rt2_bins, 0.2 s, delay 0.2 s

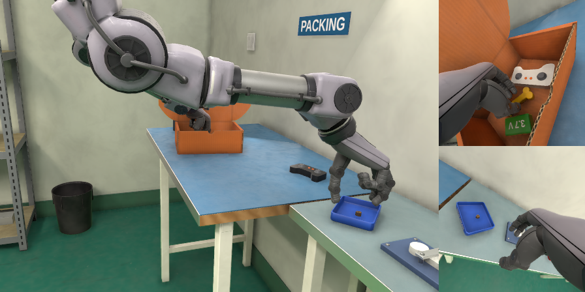R 622 -29 104, 0 0 -100, 100 0 0, 61, tips 15 10 125, 24 88 125, 5 84 125, -11 40 66, -27 37 60. L 348 633 32, 0 0 -100, -49 -87 0, 19, tips 15 -28 125, 22 -63 125, 5 -61 126, -12 -43 56, -28 -40 52. Base. Camera 303 -623 377, 8 96 -28, 100 -8 4

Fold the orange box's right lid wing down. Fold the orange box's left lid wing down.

0 128 128 128 128 128 128 153 128 127 128 127 123 128 128 127 128 128 128 128 128 128 128 128 123 154 126 130 123 193 129 128 128 128 128 128 128 128 128 128 127 129 128 129 130 128 128 128
